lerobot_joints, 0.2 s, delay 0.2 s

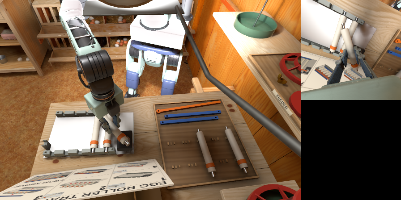R joints 43 86 90 88 -86 90 -14, 589 7 93, 0 0 -100, -86 51 0, 24. Torso joints 433. Base. Camera 871 215 662, -60 -15 -78, -29 96 4
{"j1.pos": 42.7, "j2.pos": 86.4, "j3.pos": 89.8, "j4.pos": 87.8, "j5.pos": -86.2, "j6.pos": 89.8, "j7.pos": -14.4, "grip.pos": 18, "t1.pos": 433.4, "forward.pos": 0.0, "left.pos": 0.0, "turn_left.pos": 0.0}

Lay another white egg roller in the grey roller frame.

{"j1.pos": 47.7, "j2.pos": 85.4, "j3.pos": 88.6, "j4.pos": 83.5, "j5.pos": -85.5, "j6.pos": 89.3, "j7.pos": 1.0, "grip.pos": 14, "t1.pos": 431.5, "forward.pos": -0.3, "left.pos": 0.0, "turn_left.pos": 0.0}
